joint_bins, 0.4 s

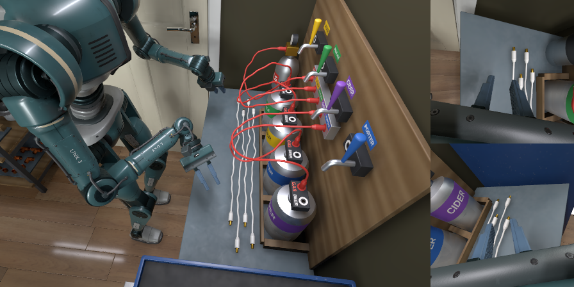R joints 10 16 -52 100 -39 -102 -69, 415 -191 145, 55 -63 -55, -83 -49 -26, 28. L joints -3 30 -23 114 -5 -89 -70, 397 312 129, 38 38 -84, 92 -22 32, 28. Torso joints 479. Base. Camera 454 -582 839, -5 63 -78, 99 10 2

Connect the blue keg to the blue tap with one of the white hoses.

155 95 141 38 145 140 131 66 178 107 95 40 104 130 107 66 128 128 128 128
